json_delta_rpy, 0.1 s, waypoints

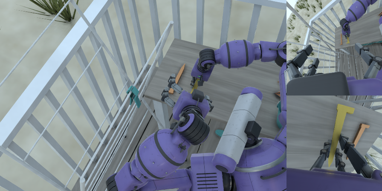R 698 -16 695, 20 10 -98, 69 69 21, 19. L 392 167 1151, 81 -28 -51, -52 -74 -42, 128. Camera -161 396 2054, 55 -7 -83, -33 -93 -14

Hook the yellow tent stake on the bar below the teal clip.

{"right": {"position": {"x": -43.1, "y": 55.2, "z": 37.6}, "rotation": {"roll": 9.4, "pitch": 10.0, "yaw": 1.7}, "grip": 0.07}, "left": {"position": {"x": 0.1, "y": 0.1, "z": -0.2}, "rotation": {"roll": -0.1, "pitch": 0.7, "yaw": 0.3}}}
